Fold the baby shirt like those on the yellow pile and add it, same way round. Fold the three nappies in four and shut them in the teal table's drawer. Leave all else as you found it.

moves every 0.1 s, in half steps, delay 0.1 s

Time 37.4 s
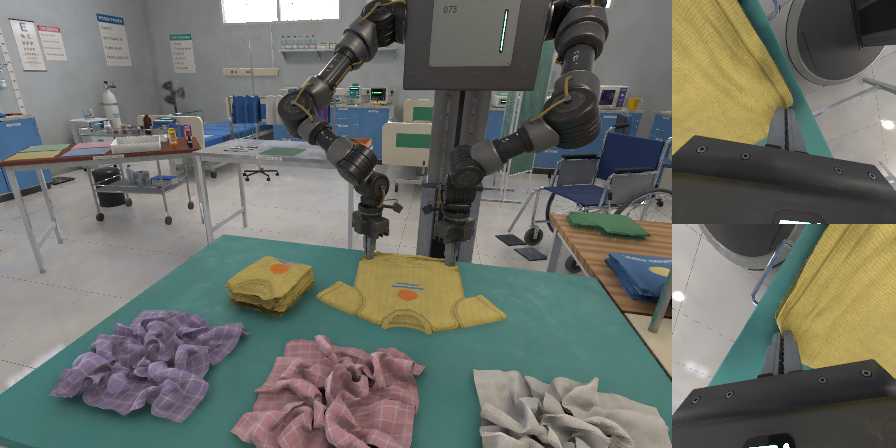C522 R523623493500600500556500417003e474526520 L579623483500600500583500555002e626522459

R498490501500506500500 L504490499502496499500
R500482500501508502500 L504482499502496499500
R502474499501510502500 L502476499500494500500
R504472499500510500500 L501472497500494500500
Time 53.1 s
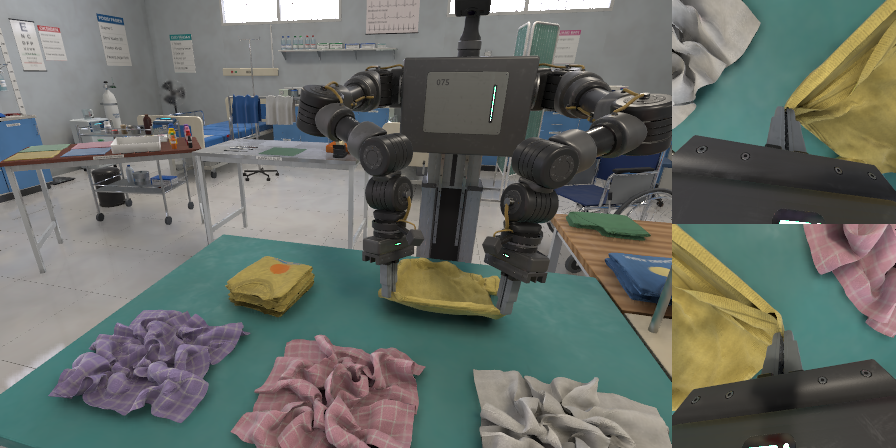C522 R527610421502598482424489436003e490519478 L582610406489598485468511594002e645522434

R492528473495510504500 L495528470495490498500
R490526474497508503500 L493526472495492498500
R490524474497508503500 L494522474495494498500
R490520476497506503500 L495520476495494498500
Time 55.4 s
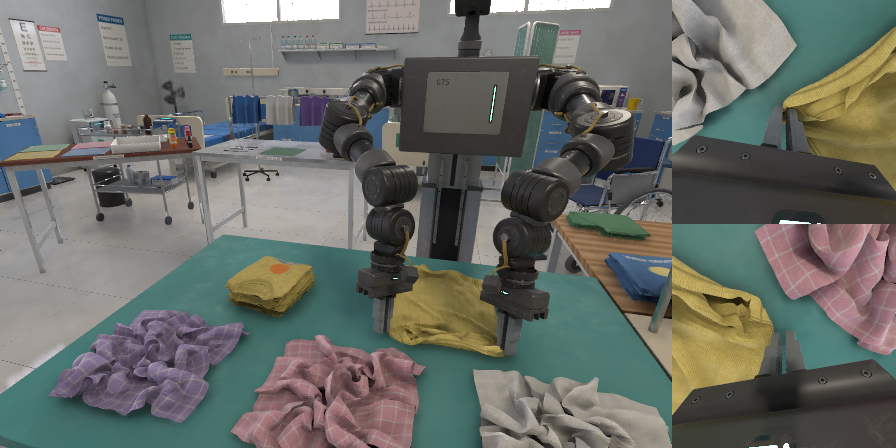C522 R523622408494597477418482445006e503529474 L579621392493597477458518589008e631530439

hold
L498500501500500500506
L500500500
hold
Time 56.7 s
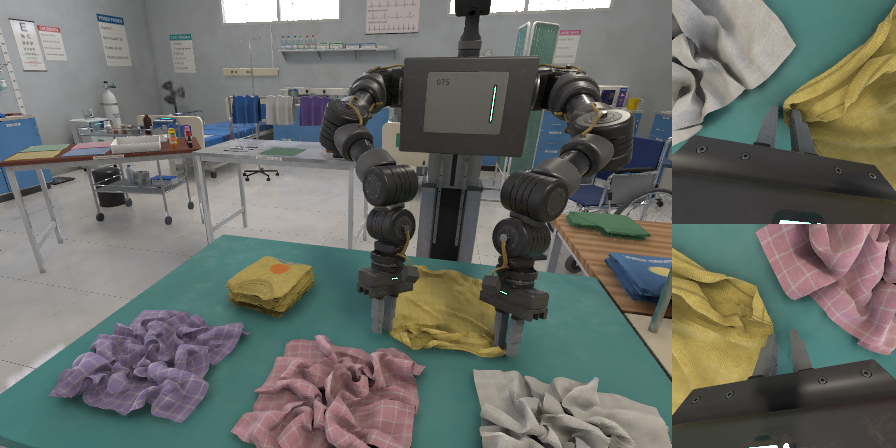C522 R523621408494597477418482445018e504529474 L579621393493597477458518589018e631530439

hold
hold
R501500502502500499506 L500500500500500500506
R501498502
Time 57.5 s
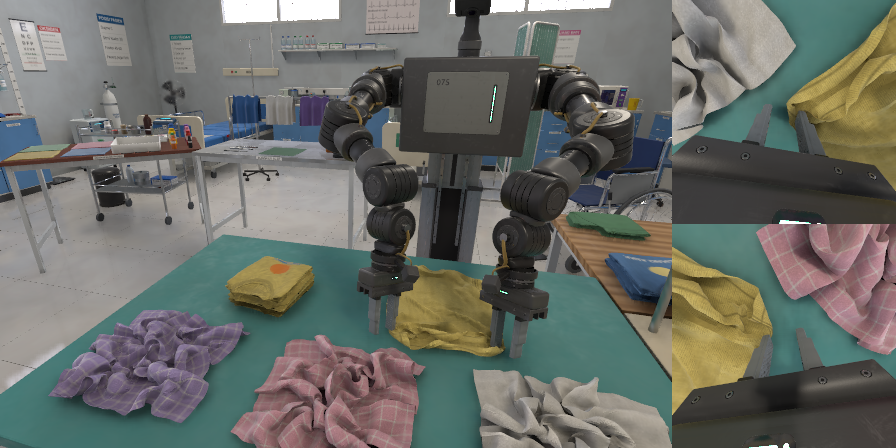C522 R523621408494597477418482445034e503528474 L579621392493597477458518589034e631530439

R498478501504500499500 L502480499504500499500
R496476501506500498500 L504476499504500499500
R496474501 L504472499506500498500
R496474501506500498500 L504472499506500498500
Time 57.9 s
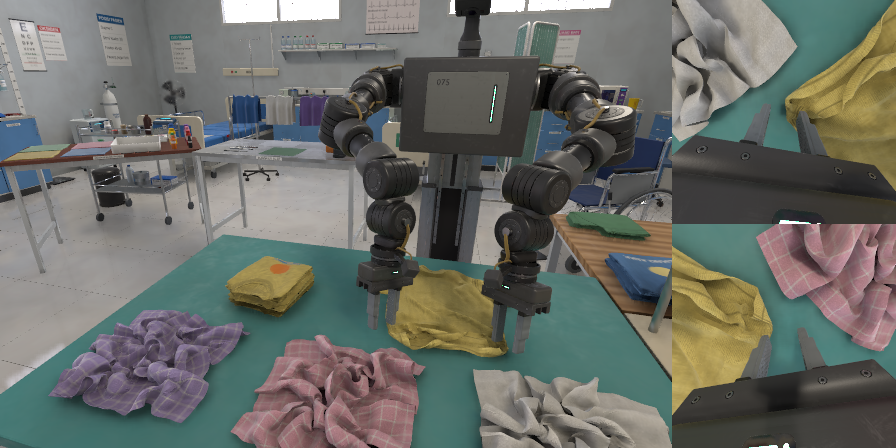C522 R523618408494598479418483445038e503526474 L580618392494598479458517589037e631528438

R494474502506500498503 L504474499506500500503
R494476502 L504478500506500498500
R495480504504500500500 L507480502504498499500
R493482505504502500500 L510482503504498499500
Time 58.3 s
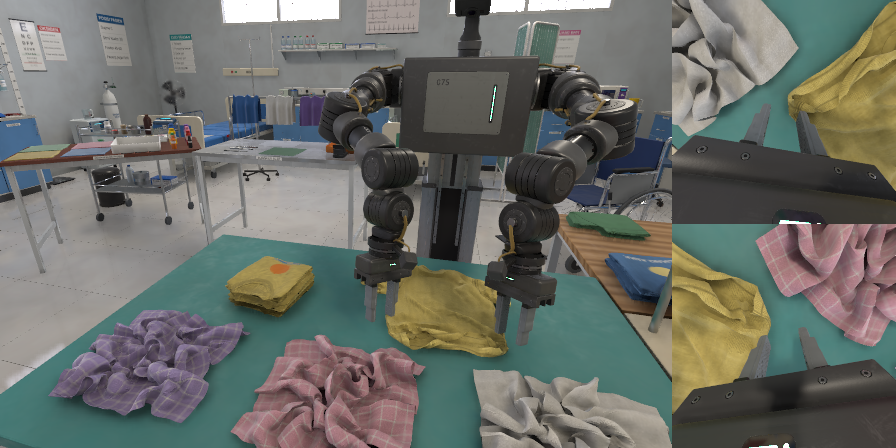C522 R522613408495598482418486445041e503523473 L580613392495598482458514590038e630525438

R492484512506502498500e495482498 L513484506504496500500
R492484518506504498500 L516484513506496500500
R491486525506506498500 L520484522506494500500
R489486532504508499500 L524484529504492500500
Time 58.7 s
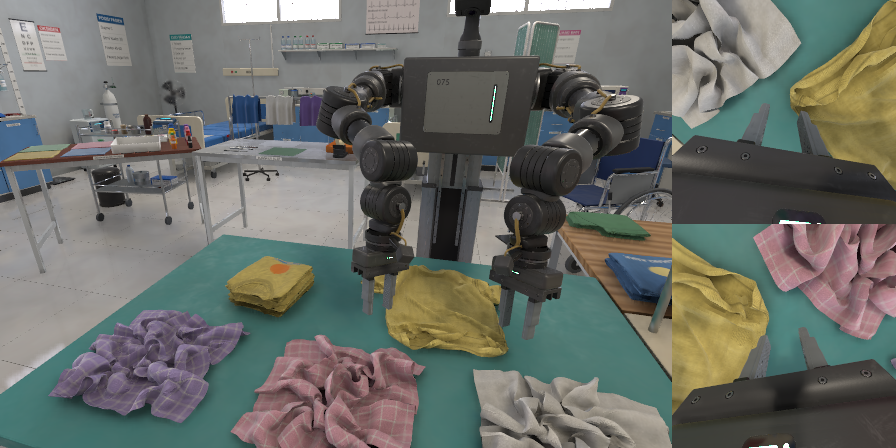C522 R520610410496599485417488445041e502520473 L583610393496599485457512589040e632523437

R488484539503510497500 L528486534504490500500
R488484546505512496500 L533486539504488500500e549488487
R488484550505514496500 L534486542506486500500e548478490
R485486553506516498500 L538486547506486500500e545472489
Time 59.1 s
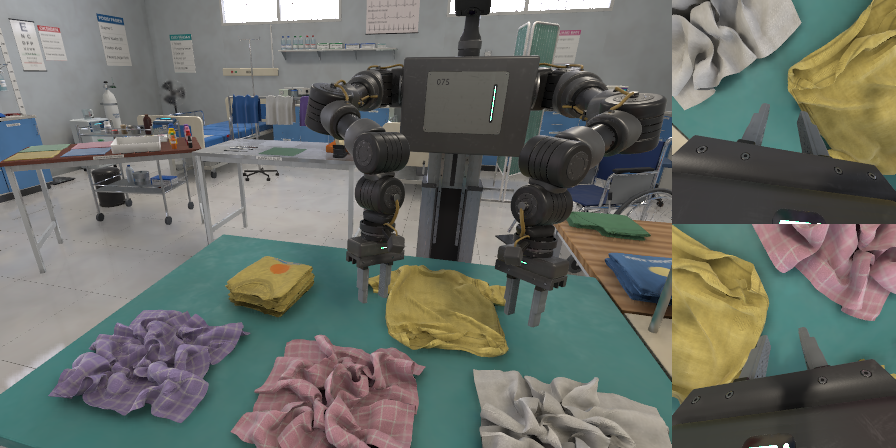C522 R518607417497599488414491450041e494518476 L587607399496599488451509587040e641521435

R484488558506516498500 L539486549506484500500e548470492
R485488560506516498500e452482525 L541486555506484500500e547462494
R486488563505516496500e454474525 L541488555506482500500e545460493
R486486563505516496500e456464526 L542488559506482500500e545466495
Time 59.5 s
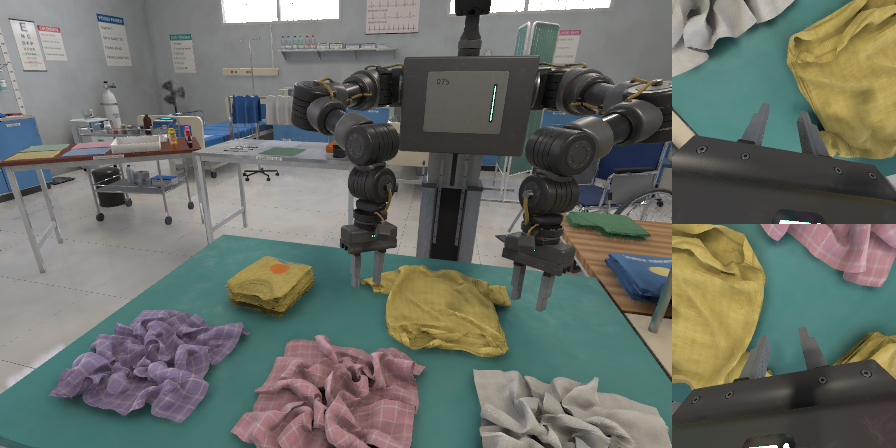C522 R516605427497600491409494459041e485517481 L594604408498600491443506582040e650516433

R485488566505518496500e456472526 L542488559506482500500e546474497
R484490564506518498500e459478527 L542488559506484500500e542474498
R484490564506518498500e459482527 L544490556506484500500e543476500
R486490562506516498500e463482527 L541490555506484500500
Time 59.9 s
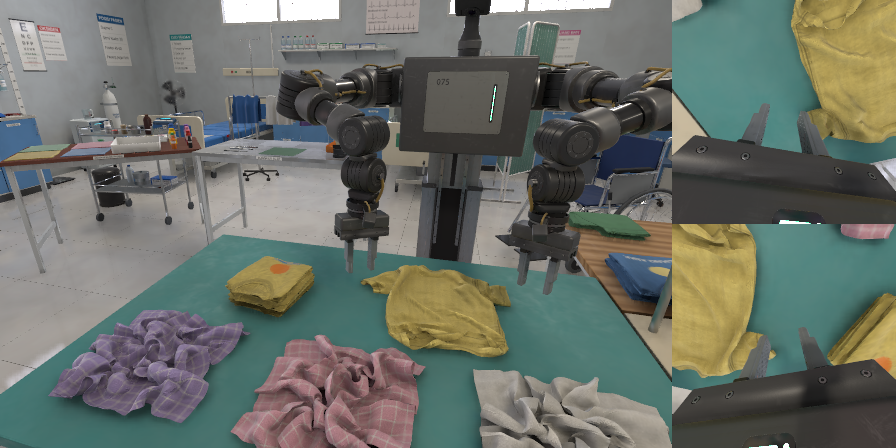C522 R513602439498600494405497470041e477511486 L602602419498600494434504575040e658510433

R487490559506516498500e469476525 L538490554506484500500
R489492558504516499500e469474525 L538490552506484500500
R489492554504516499500 L537492550504484499500
R490494551504514499500 L533494545504486499500e525484503
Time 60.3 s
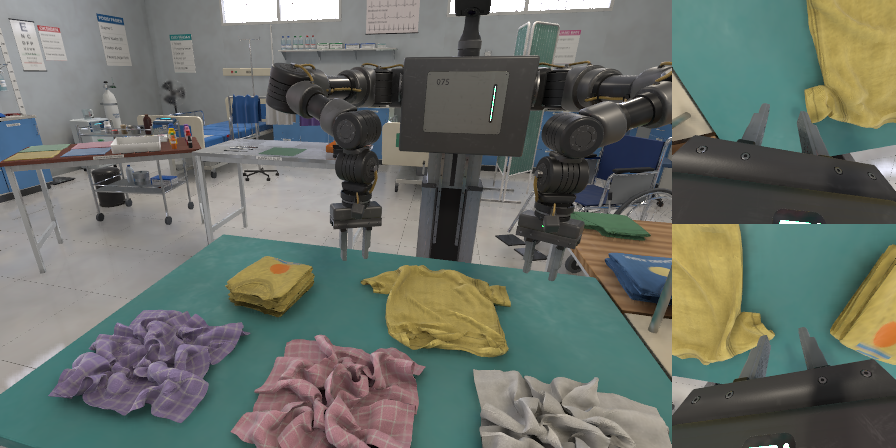C522 R510601450499600497402498480041e471507491 L610600429499600497426501568040e666508433

R490494545504512499500 L528496543504488499500e520480503
R490494540504510499500 L525494535504490499500e514480503
R492496533502510499500 L521496531502490499500
R495496526502508499500 L518496523502492499500
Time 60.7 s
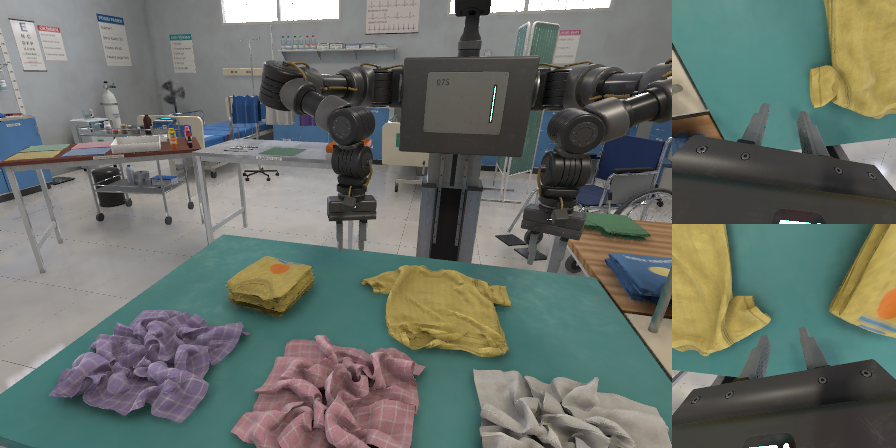C522 R508600459500600499401500488041e466506495 L615599437500600499421501561040e670505434

R497500519 L514500518
hold
hold
R500500500
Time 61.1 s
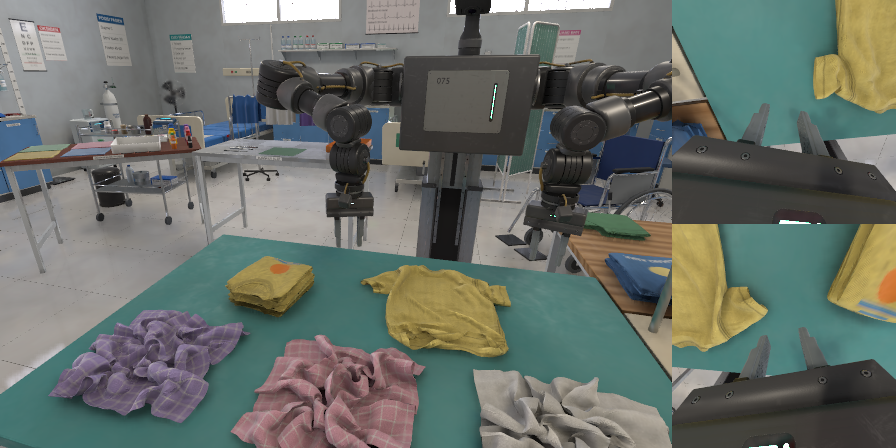C522 R507599463500600500400500492041e464506497 L618599441500600500419500558040e672504434

L500500500
L500500500500498500500
R506502500500498500500 L494504502
R510506498500496500500 L485506506500498500500
R516510496500492500500 L478510511500496500500
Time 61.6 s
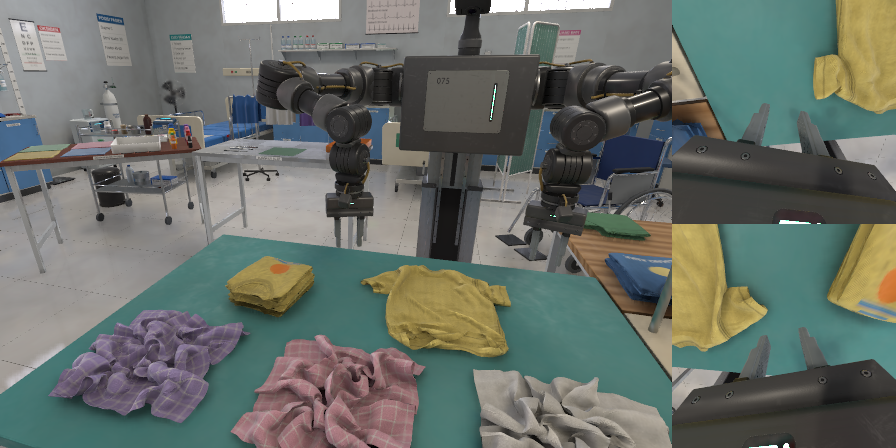C522 R508599463500600500400500491041e464506497 L618599441500600500418500558040e672505434

R519514495500488500500 L473512513500496500497
R523516493500486500500 L469516514500494500500
R525518492500486500497 L467520515500494500500
R527520492500486500500 L465520516500494500500
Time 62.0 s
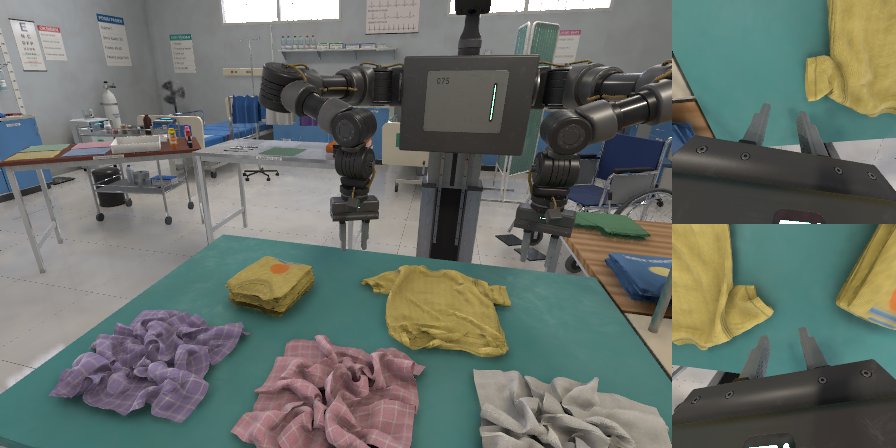C522 R511602462500600500401500485041e466508495 L613601443500600500417500556037e667507433

R528522493500486500496 L465522514501494502497
R528522493500486500500 L465522514501494502500
R523522493500488500500 L469524514500494500500
R521522494500488500500 L471522514500496500500
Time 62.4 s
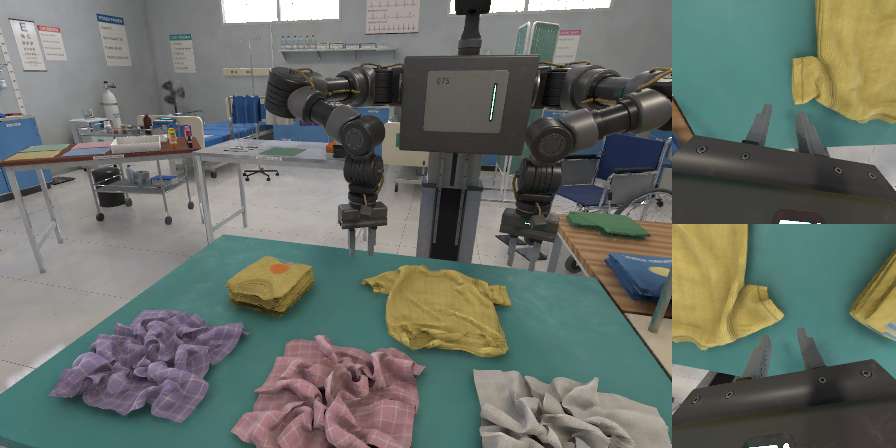C522 R516606461500600500403500476037e470511491 L607605445500600500415500552034e660511433

R517524495500490500500 L475522512500496500500
R514522497500492500500 L480522508e477510501
R509520496 L487522505498496501500e481510501
R506520498500496500500 L494522502
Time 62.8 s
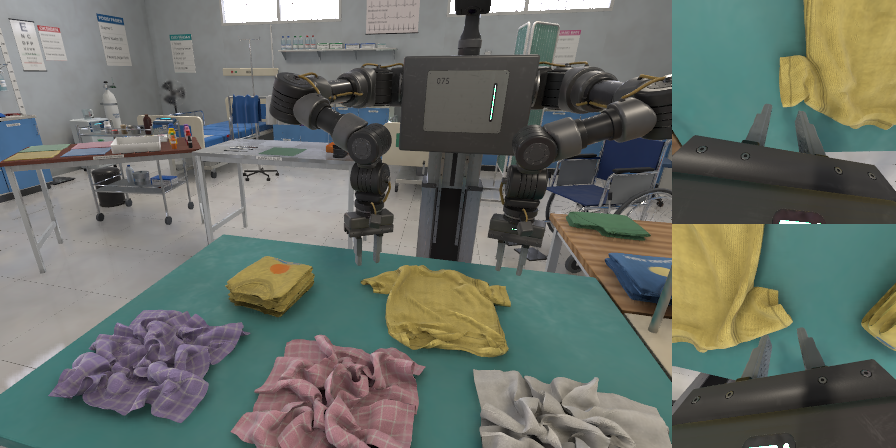C522 R519610460500600500405500469037e474514488 L602610447500600500413500550034e654514433

R502522499 L498520501
R501524502e504512499 L501522502
R501526502e504512499 L501524502
R500522500 L500524500
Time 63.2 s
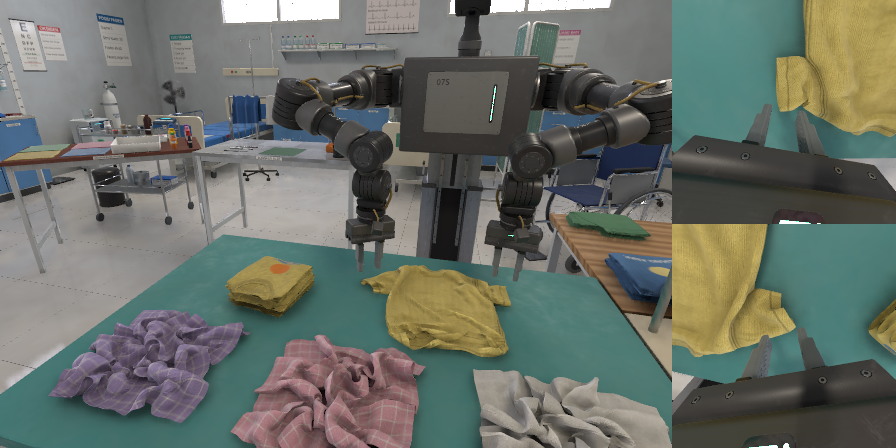C522 R520614459500600500405500468037e475517488 L601614448500600500413500549034e653517433

R500522500 L500522500
R500516500 L500518500
R500514500 L500512500
L500508500
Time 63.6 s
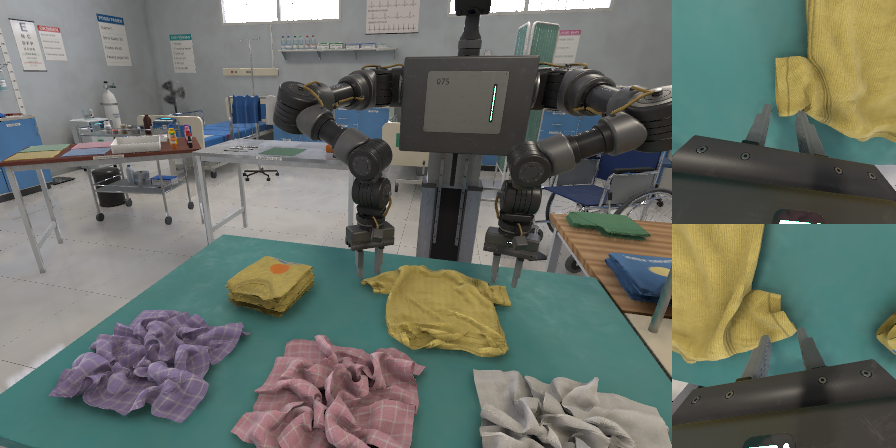C522 R520618459500600500405500468037e475519487 L601618448500600500413500549034e652520433

hold
R500500500
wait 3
R501502502 L500502500
R501506502 L500504500
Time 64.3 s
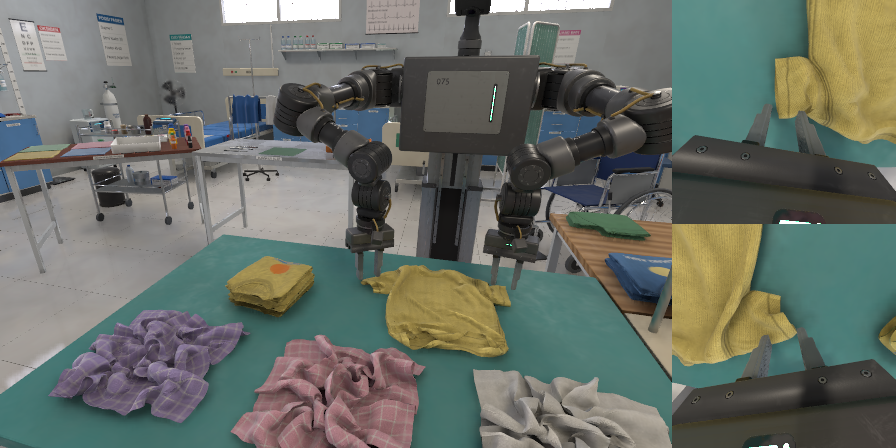C522 R520619459500600500405500468037e476520487 L601619448500600500413500549034e652521434

R500508500 L500506500
R500506500 L500506500
R500506500 L500506500
R500506500 L501506502
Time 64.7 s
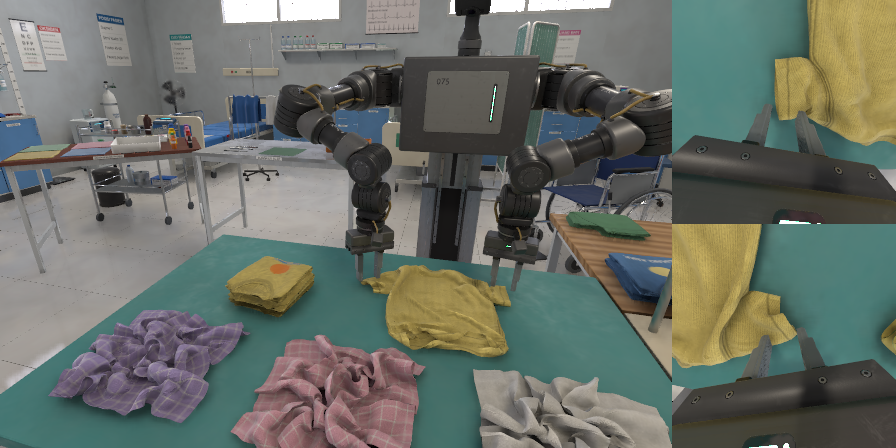C522 R520620459500600500405500468037e476521487 L601620448500600500413500549034e652522434

R500506500 L501506502
R500506500 L500506500
R500506500 L500506500
R500506500 L500506500
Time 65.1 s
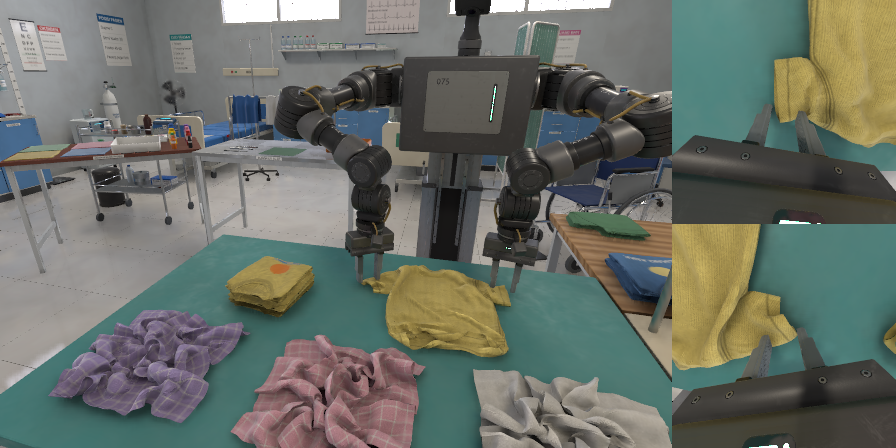C522 R520622459500600500405500468037e476521487 L601621448500600500413500549034e652523434

R500506500500500500497 L500506500
R501506502500500500509 L500506500
R500506500 L500506500
R500506500 L500506500
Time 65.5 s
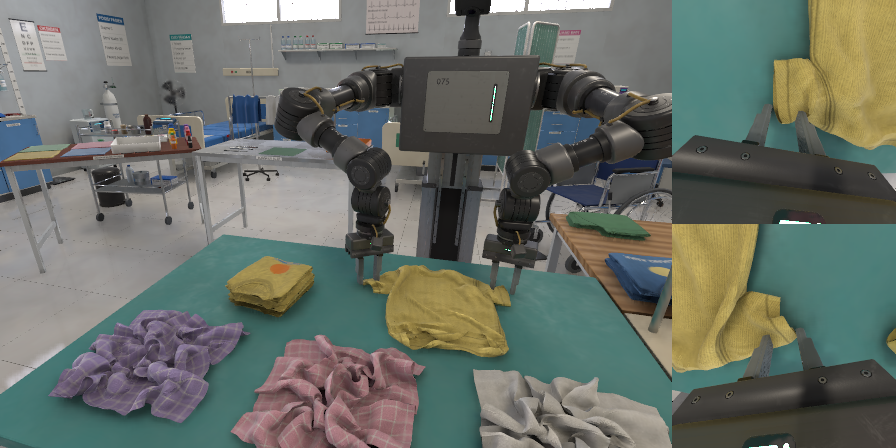C522 R520623459500600500405500468034e476522487 L601622448500600500413500549034e652523434

R500506500 L500506500500500500497
R500506500 L501506502500500500508
R500506500 L502506499
R500506500500500500495 L502506499502500499504
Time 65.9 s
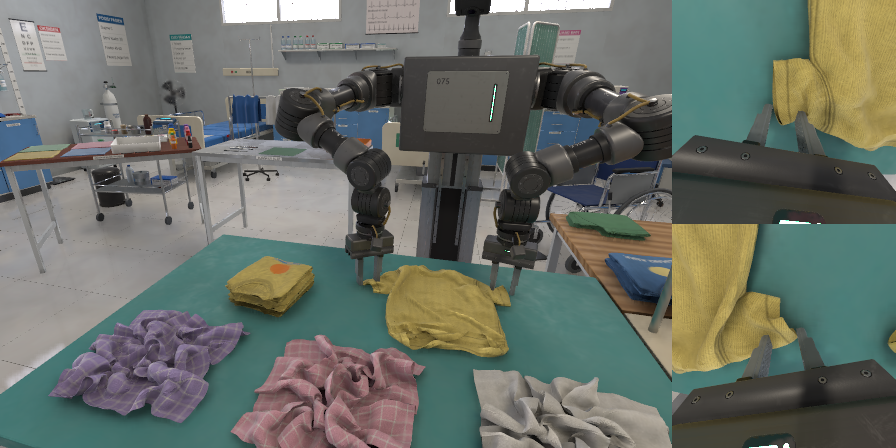C522 R520623459500600500405500468036e476523487 L601623448499600499413500549032e652524434

L502506499
L502506499501500497508
hold
hold
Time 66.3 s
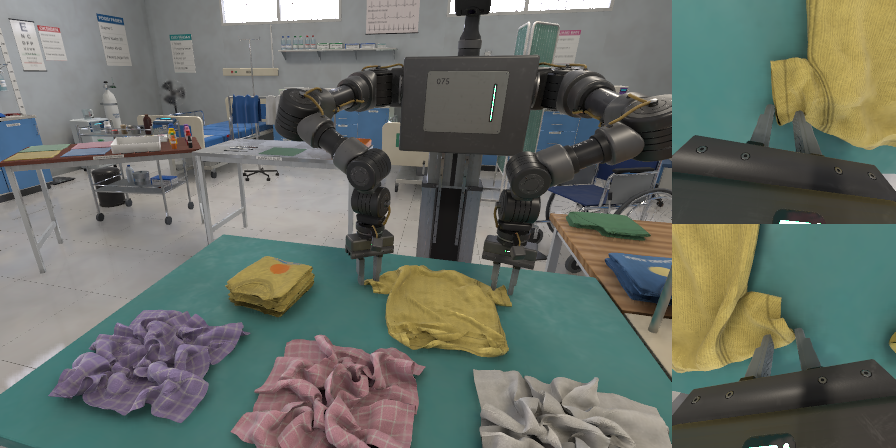C522 R520623459501600500405501468031e476523488 L601623448499600500413499549028e652524434

hold
R498506501501500502497 L502504499500500500496
hold
R498504501 L502506499
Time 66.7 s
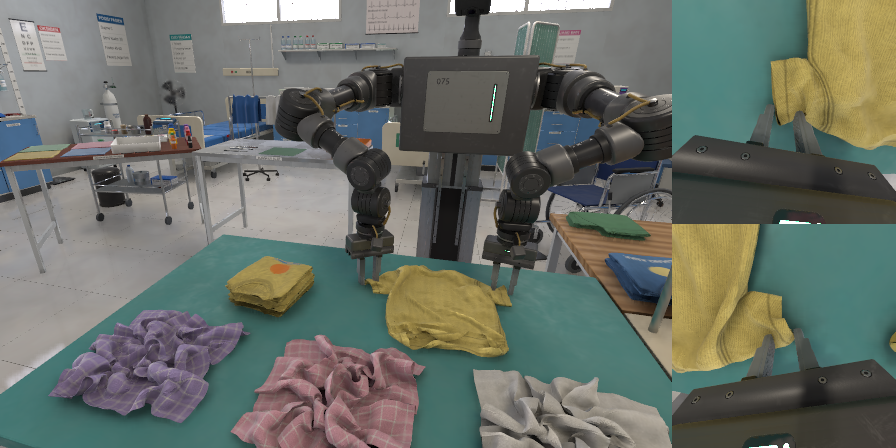C522 R520623459500600500405500468028e476523488 L601623448499600500413499549025e652524434

hold
R498506501500500500495 L502506499501500497497
hold
hold
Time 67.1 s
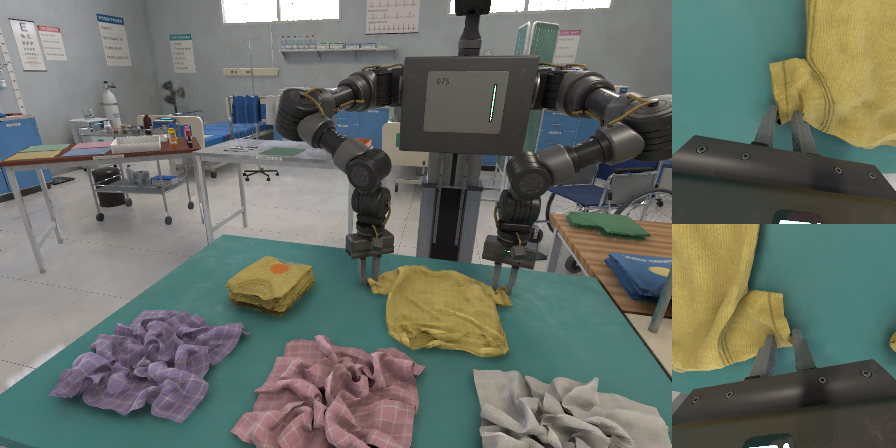C522 R520623459501600500405501468023e476523487 L601623448499600500413499549022e652524434

hold
R497506499501500502496 L502506499499500498496
hold
hold
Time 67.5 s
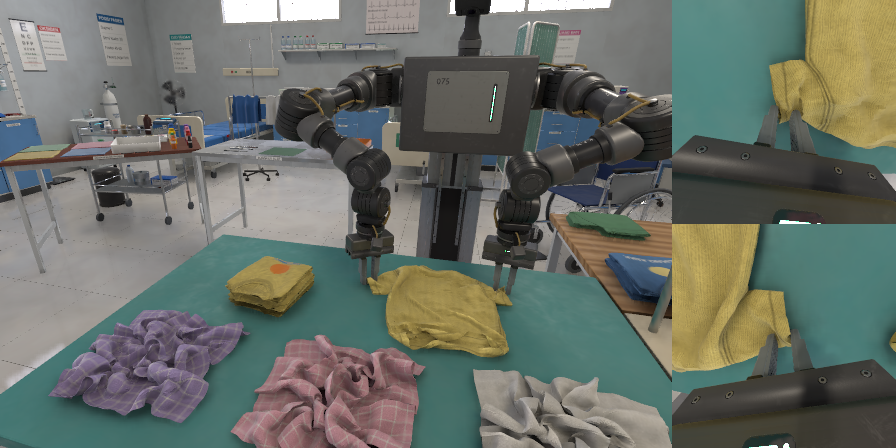C522 R520623459501600500405501468019e476523488 L600623448499600500413500549018e652524434

hold
R498506501498500501496 L502506499502500499496
hold
hold
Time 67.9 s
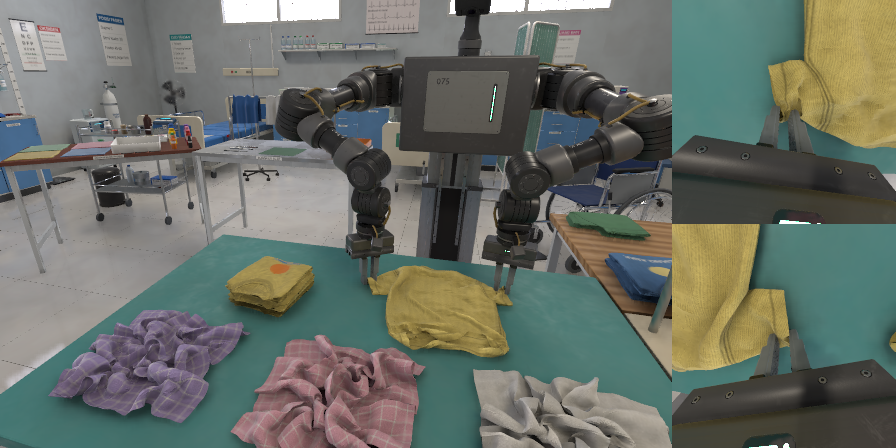C522 R520623459501600500405500468015e476523488 L600623448499600500413499549014e652524434

R497506499501500502500 L502506499499500498500
R497506499501500502496 L502506499499500498496
hold
hold
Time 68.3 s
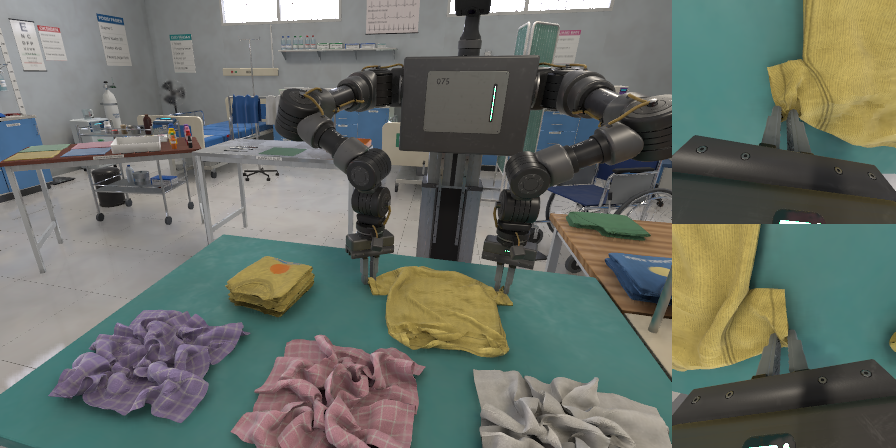C522 R520623459500600500405500468012e476523488 L600623448499600500413500549010e652524434

hold
R498506501501500502497 L504506499501500497497
hold
L502506499500500500503
hold
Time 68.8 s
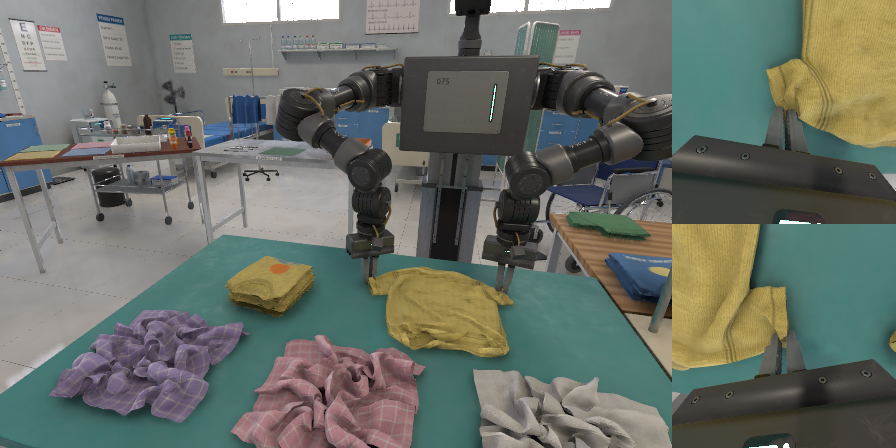C522 R520623459500600500405500468008e476523487 L601623448500600500413500549005e652524434

R498506501500500500497 L502506499500500500497
L502506499501500497497
R497506499500500500503
L502506499499500498504
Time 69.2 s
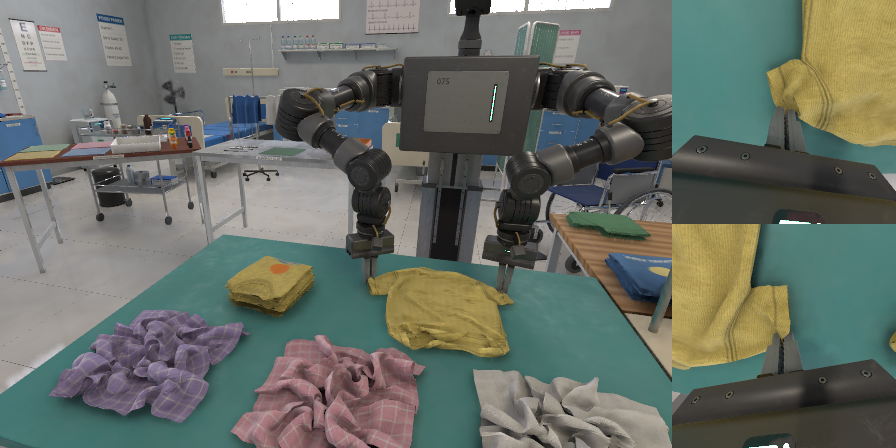C522 R520623459500600499405500468003e476523488 L601623448500600500413500549003e652524434

R498506501501500502495 L502506499500500500495
hold
hold
hold
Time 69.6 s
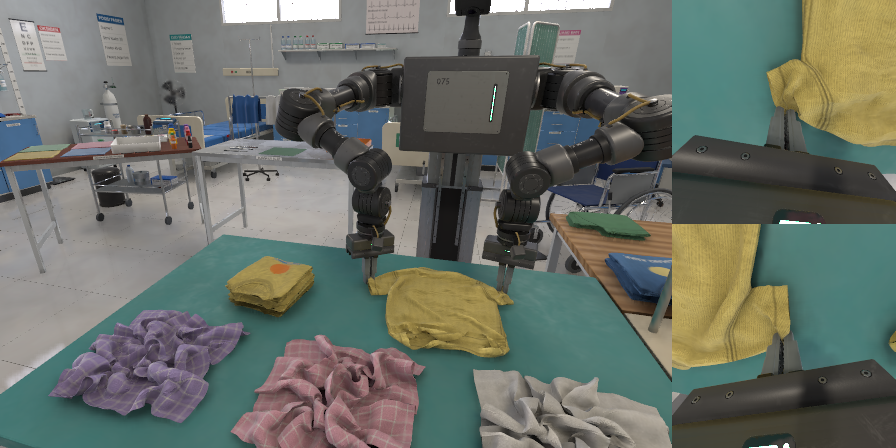C522 R520623459500600500405500468003e476523487 L601623448499600500413500549003e652524434

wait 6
R498500501 L502500499
R498494501500502500500 L502492499
R498484501 L501484497500504500500
R499474503 L501476497
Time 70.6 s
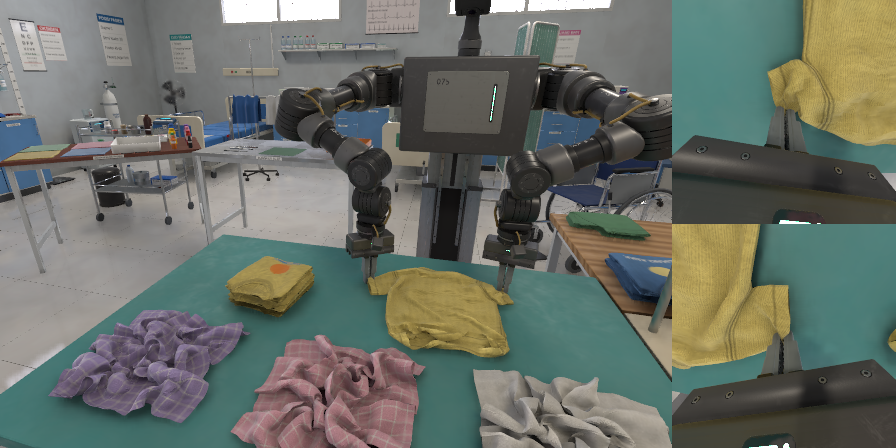C522 R520623459500600500405500468003e476523488 L601622448500600500413500550003e652524434

R499470503500502500500 L504472499500506500500
R500470504 L504472499500506500500
R500476504 L506476498500508500500
R500480504500502500500 L505482496499506498500
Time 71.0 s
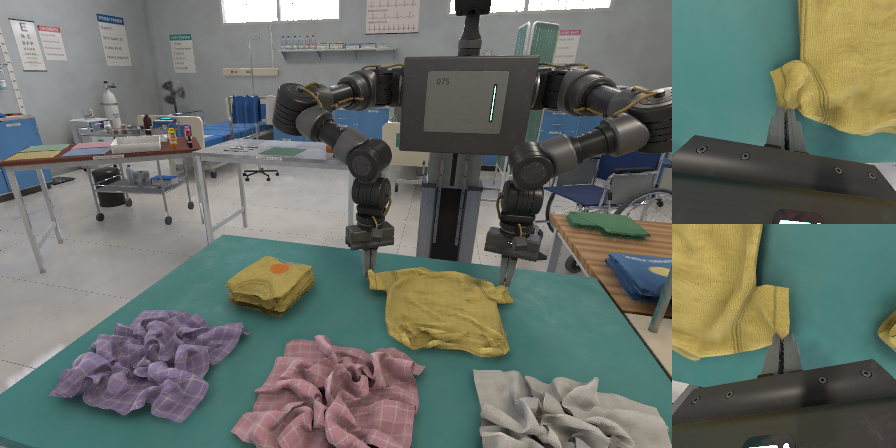C522 R520617460500600500405500469003e475520488 L601617447499600500415500553003e653520433

R500486506 L506486498501506497500
R498490507500504500500 L504490500502508499500
R500494511 L507492502500508500500
R501496513502504499500 L511494500500508500500
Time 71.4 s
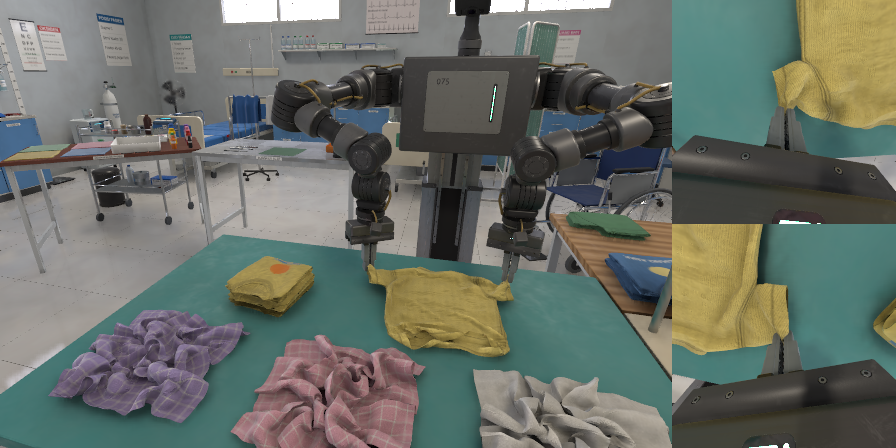C522 R520615461500600499404500470003e474518489 L602615447500600500418500557003e654518433

R501496514 L513496499500508500500
R500496517500504500500 L514496499500510500500
R501496519 L515496500500510500500
R501496519500504500500 L515496500500510500500
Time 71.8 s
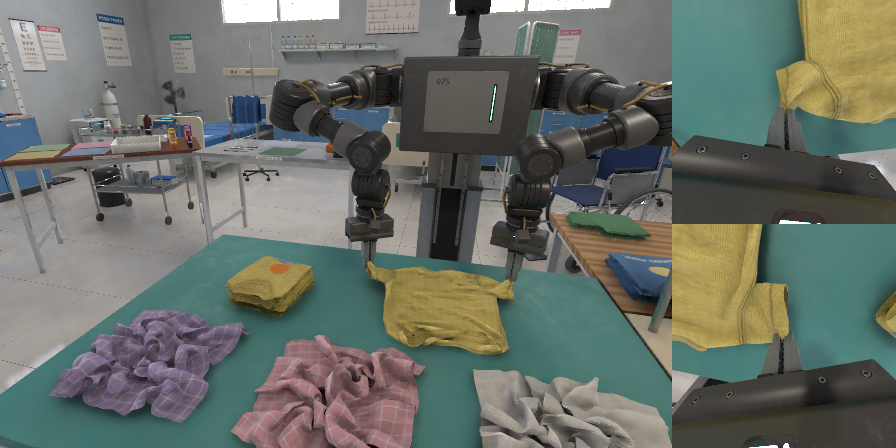C522 R520614464500600500404500472003e473517489 L605614447500600500421500561003e656517433

R501496519 L514496503500508500500
R501496519500504500500 L513496501500508500500
R502496516 L512498502500508500500
R502498516 L512498502500508500500
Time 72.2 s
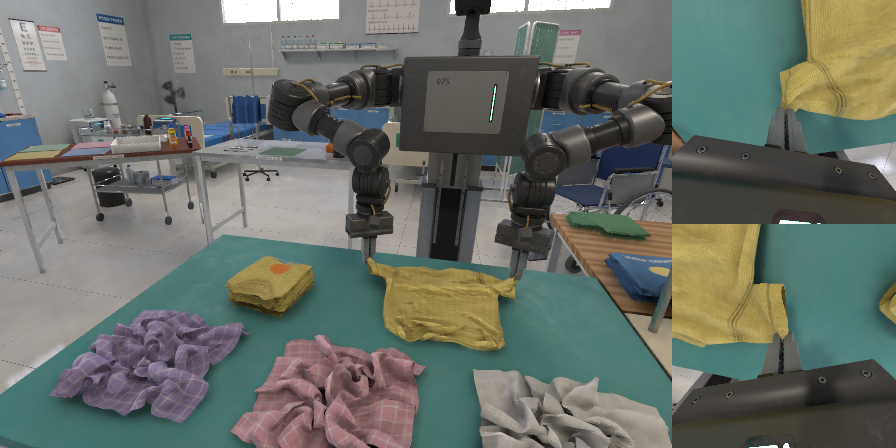C522 R520613467500600500403500474003e471517491 L607613447500600500424500565003e659516433

R501498514 L510498503500506500500
R501500514 L508498503500506500500
R501502513500502500500 L506502504
R500506511 L504506505500504500500
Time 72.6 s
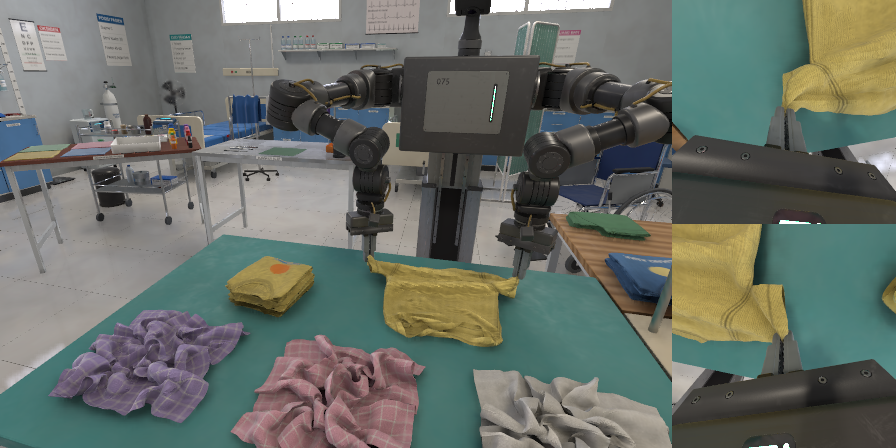C522 R521613470500600500403500474003e470517491 L609613447500600500427500568003e661516433

R500510511 L504510505500504500500
R502514510 L501512504
R502516510 L501516504500504500500
R501518508 L501518504
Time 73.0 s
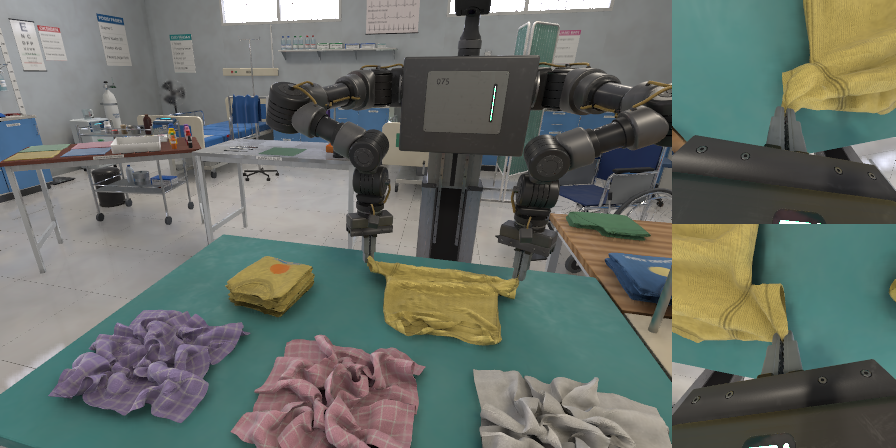C522 R521615472500600500403500475003e470519492 L609615448500600500428500570003e661517433

R500518506e502508499 L501518504
R500516506 L501518504500502500500e494506500
R501512504 L501514504e496502500
R501510504 L501510502e498506501
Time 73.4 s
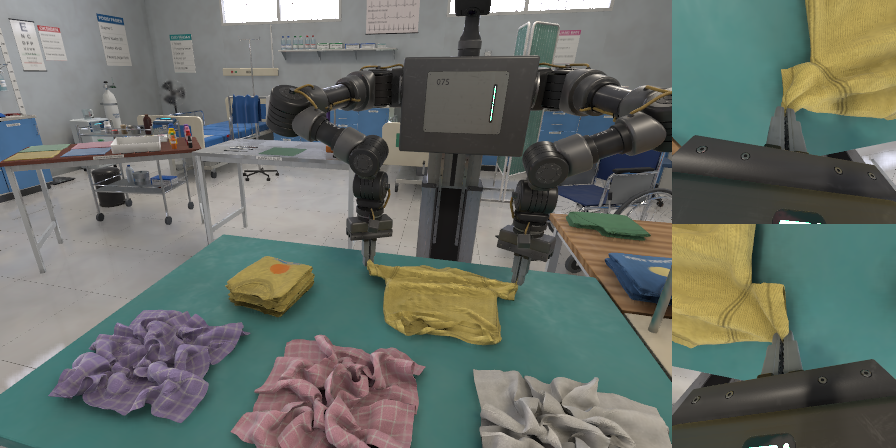C522 R521618473500600500403500475003e470521492 L610618449500600500430500571003e661519433

L501504502e498504501
Le498502501
R500500500
hold
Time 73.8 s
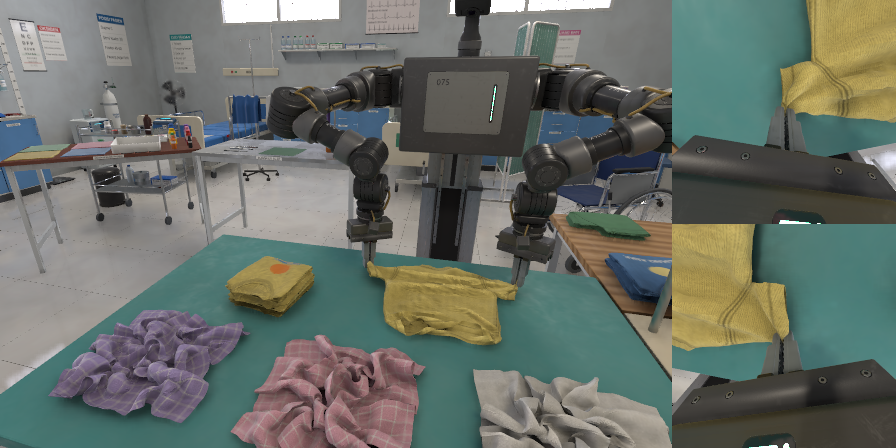C522 R521619473500600500403500475003e470522492 L610619449500600500430500571003e660520433

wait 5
R499504503 L503504501
R499508503 L503510501
R497514503 L503514503
R499514503 L503516503
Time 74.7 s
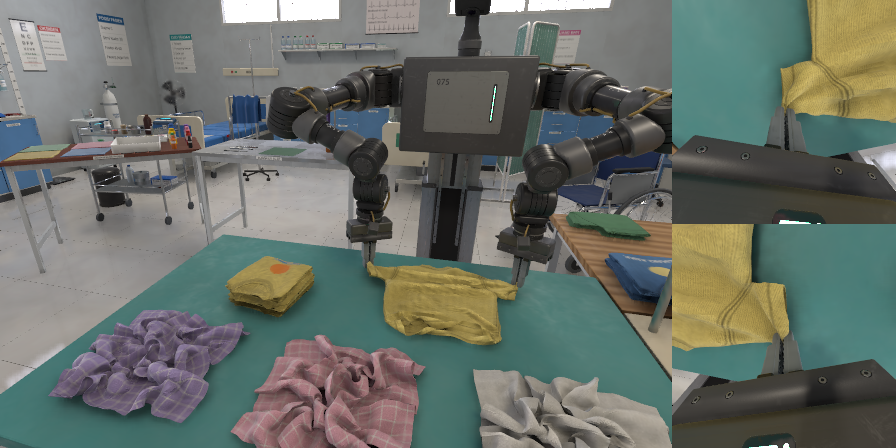C522 R521620474500600500403500475003e470522492 L610620449500600500430500571003e661520433

R498514505 L503514503
R498510505500500500510 L503510501500500500510
R497506503500500500504 L503504501500500500505
R498502501500500500511 L504502499500500500508
